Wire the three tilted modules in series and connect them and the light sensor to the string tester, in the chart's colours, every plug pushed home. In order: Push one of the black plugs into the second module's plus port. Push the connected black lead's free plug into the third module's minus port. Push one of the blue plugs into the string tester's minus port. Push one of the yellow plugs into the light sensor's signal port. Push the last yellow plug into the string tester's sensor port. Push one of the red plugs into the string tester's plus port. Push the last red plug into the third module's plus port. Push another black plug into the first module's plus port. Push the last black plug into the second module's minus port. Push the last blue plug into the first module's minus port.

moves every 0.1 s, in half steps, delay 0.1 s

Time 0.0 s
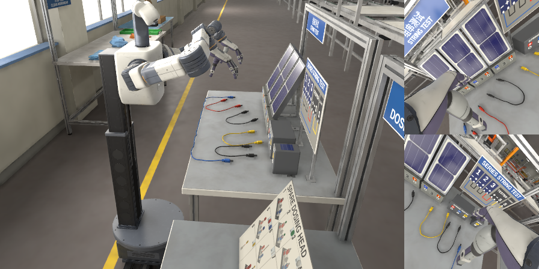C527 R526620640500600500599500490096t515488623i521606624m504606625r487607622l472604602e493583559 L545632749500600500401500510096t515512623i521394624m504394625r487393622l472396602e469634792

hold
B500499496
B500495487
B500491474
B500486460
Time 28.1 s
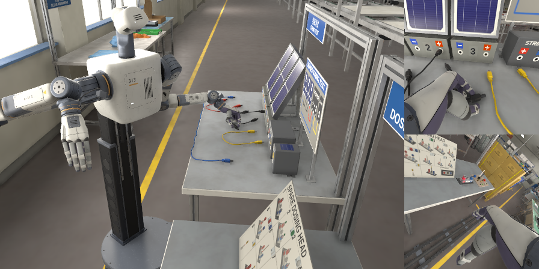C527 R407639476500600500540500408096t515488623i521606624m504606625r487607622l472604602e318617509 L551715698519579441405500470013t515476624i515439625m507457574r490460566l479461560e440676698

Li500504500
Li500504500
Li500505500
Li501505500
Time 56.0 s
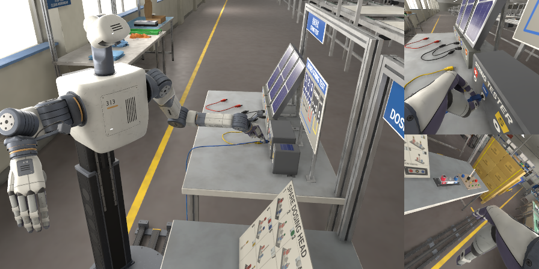C527 R401638413500600500540500408096t515488623i521606624m504606625r487607622l472604602e312617445 L581706634561579493489500401004t517468624i516444626m507455563r490457556l478458551e470675638

L521502485
L524502484
L525504482
L527504483t504471487i507534482
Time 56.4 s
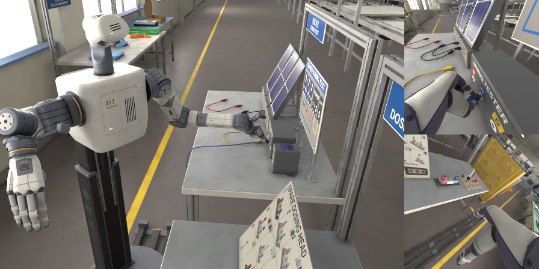C527 R400638413500600500540500408096t515488623i521606624m504606625r487607622l472604602e312617445 L583706633561579494490500401003t514466623i516441626m507455563r490457556l478458551e473675637

L524504484
L520504483
hold
hold
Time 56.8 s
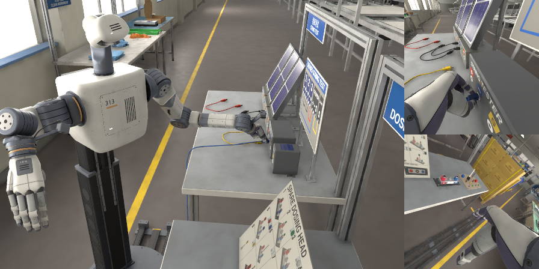C527 R400638413501600500540500408096t515488623i521606624m504606625r487607622l472604602e312617445 L584706632561579494490500400001t512463622i515439627m507455563r490457556l478458551e474675636

hold
hold
hold
L509504495
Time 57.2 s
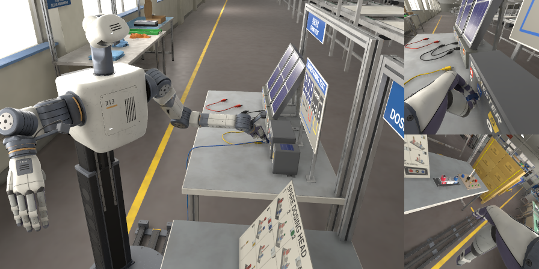C527 R400638413500600500540500408096t515488623i521606624m504606625r487607622l472604602e312617445 L584706632561579494490500400001t512462622i515438627m507455563r490457556l478458551e475675636

L501502503
L496500505
L493498506
hold
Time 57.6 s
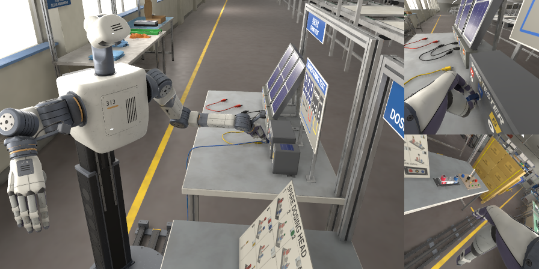C527 R401639412500600500540500408096t515488623i521606624m504606625r487607622l472604602e312617445 L584706633561579493489500401002t513464622i515439627m507455563r490457556l478458551e473675637

L496498505
hold
Lt504473488i507534483
hold
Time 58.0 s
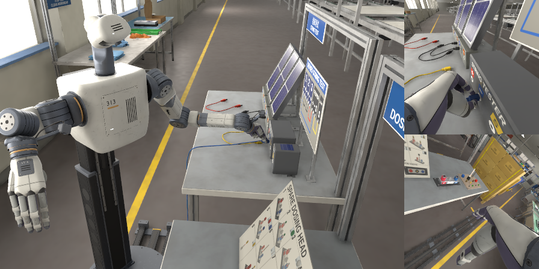C527 R401639412500600500540500408096t515488623i521606624m504606625r487607622l472604602e312617445 L584706633561579492488499401002t514465623i516441626m507455563r490457556l478458551e472675637

hold
L493498501t502485495i503518493
L492498503t501500500i501500500
L490498502t500502500i500498500
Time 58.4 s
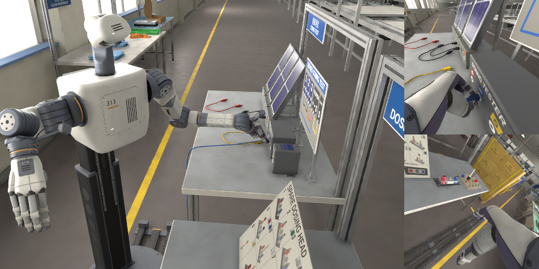C527 R401639412500600500540500408096t515488623i521606624m504606625r487607622l472604602e312617445 L584706633561579492488499401003t513466623i515441626m507455563r490457556l478458551e472675637

L490496502t500503500i500496500
L488488502t500509500i499488499m500500502r500501502l500501501e493492510
L487478505t500518500i499483498m500503504r500500504l501502505
L478470510t501514501i499488499m500501507r500501504l500501504
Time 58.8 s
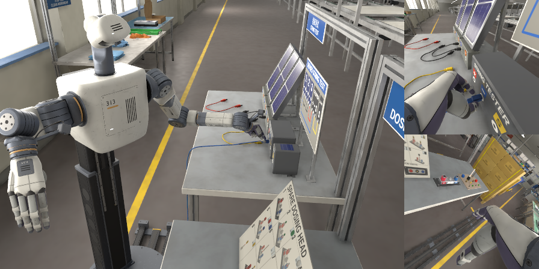C527 R401639412500600500540500408096t515488623i521606624m504606625r487607622l472604602e312617445 L582704634561579493488500401014t514472624i515433626m507455564r490457557l478459551e471675638

L468470519t501506501i500495500m500500506r500503504l501502504
L462484528500490500500m500500506r500502504l500501504
L464502535500480500500m500500505r500501504l501501504e477506499
L467520536500472500500r500499503e487512490
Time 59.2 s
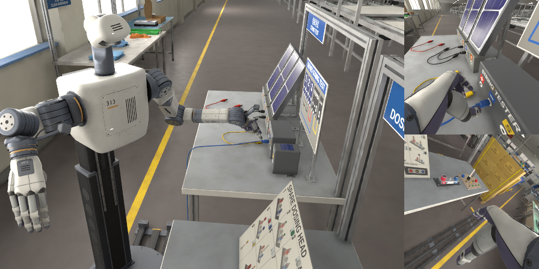C527 R401639412500600500540500408096t515488623i521606624m504606625r487607622l472604602e312617445 L575700638561579495492500400027t515482625i515424626m507457572r490460563l478461557e466673641

L474526535502472501500r500500502
L481528529500480500500r500500502l500500501
L486522522500490500500
L492512514500496500500
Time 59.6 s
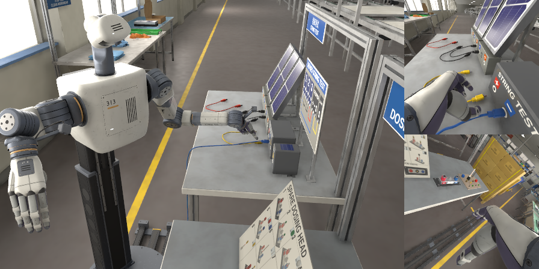C527 R401639412500600500540500408096t515488623i521606624m504606625r487607622l472604602e312617445 L571704645562579505508500400026t515482625i515424626m507457574r490459565l479461559e464676638

hold
hold
hold
L511506505t500494500i500506500
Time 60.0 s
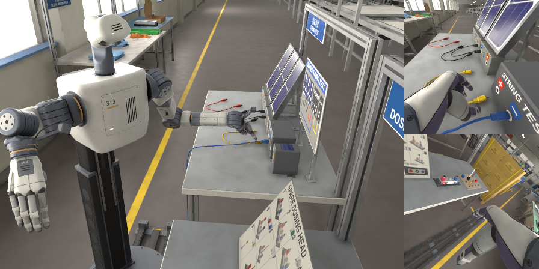C527 R401639412500600500540500408096t515488623i521606624m504606625r487607622l472604602e312617445 L570705646561579505509500400026t515482625i515424626m507457574r490459566l479461559e463676638

L522514509
L531524513i500506500
L531530513500498500500t500495500i500506500e528498495
L524534510t500495500i500506500
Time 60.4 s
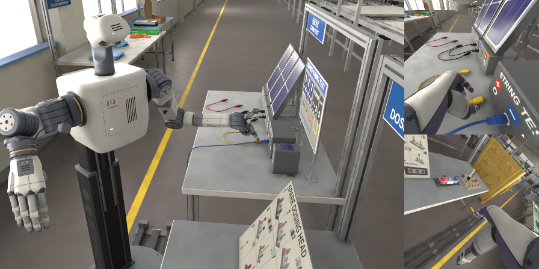C527 R401639412500600500540500408096t515488623i521606624m504606625r487607622l472604602e312617445 L574709648561579505509500400018t515476625i515430626m507457574r490459566l479461559e465676637

L515534506t500495500i500506500
L506528502t500495500i500507500
L502520501t500495500i500507500
L500510500t500495500i501507500
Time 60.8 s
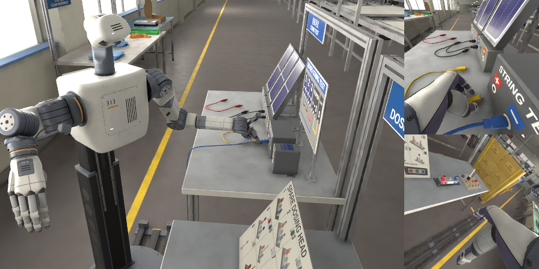C527 R401639412500600500540500408096t515488623i521606624m504606625r487607622l472604602e312616445 L577715649561579506510500400008t515470625i515438626m507457574r490459566l479461559e468677636

Lt500495500i501507500
Lt500493498i501508498
Lt501482493i503519492m500500498r500500498l500499498
Lt503471487i506528485m500500497r500500497l501500497
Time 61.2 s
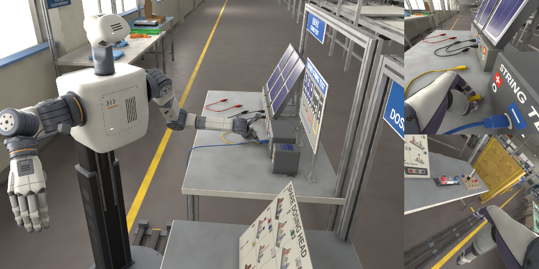C527 R401639412500600500540500408096t515488623i521606624m504606625r487607622l472604602e312616445 L577715649561579506510500400004t515468625i516442627m507457574r490459566l479461559e468677635

Lt504469486i506530484m500500497l501499497
Lt504468486i506530484m500500497r500500497l501499497
Lm500500497r500500497
Lm500500497l500500498
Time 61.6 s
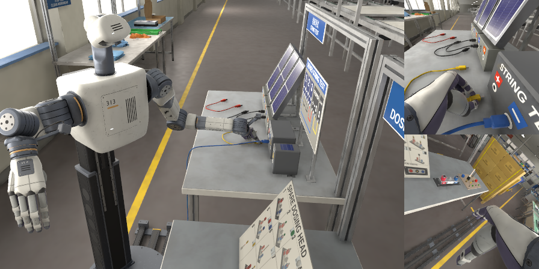C527 R401639412500600500540500408096t515488623i521606624m504606625r487607622l472604602e312616445 L577716649561579506510500400003t515467624i516443626m507457570r491459562l479460556e468677635

L500494500m500500497r499500497l500500498
L498482499
L494464498m500500497r500499497l500499498
L492446494e497488516
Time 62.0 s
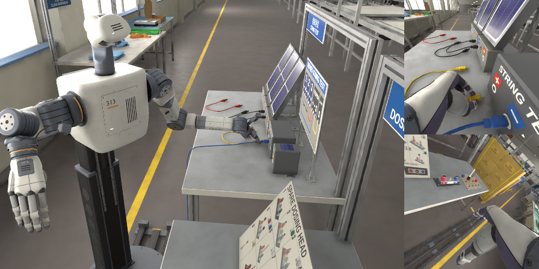C527 R401639412500600500540500408096t515488623i521606624m504606625r487607622l472604602e312616445 L577713649561579506510500400003t515467624i516443626m507457567r490459559l479460553e468677636

L489432480500502500500m500500497r500499498l500499498e497486516
L485424459500504500500e499488513
L481430431500506500500e503496503
L479446406500508500500m500499499r500499499e509506493
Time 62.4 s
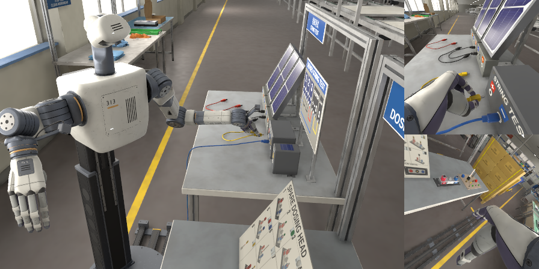C527 R401638413500600500540500408096t515488623i521606624m504606625r487607622l472604602e312616445 L574700643562579505508500400003t515467624i516443626m507456564r490458557l478459551e468675638

L479468389500510500500e516512483
L482486384500508500500e520518474
L484498383500508500500e525520467
L483502380500508500500e530522460
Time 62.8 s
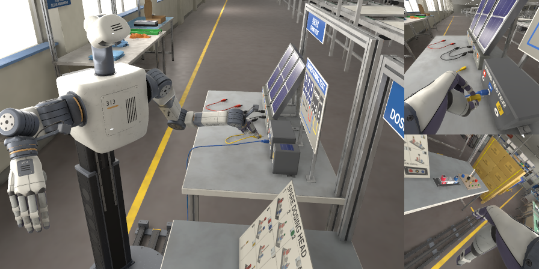C527 R401639412500600500540500408096t515488623i521606624m504606625r487607622l472604602e312617445 L570694622562579502503500400003t515467624i516443626m507455563r490458556l478458551e470677636

L483504380499510502500e531522457
L485506381499510502500e532522450
L488512384500508500500e531524446
L494520391500508500500e530524443
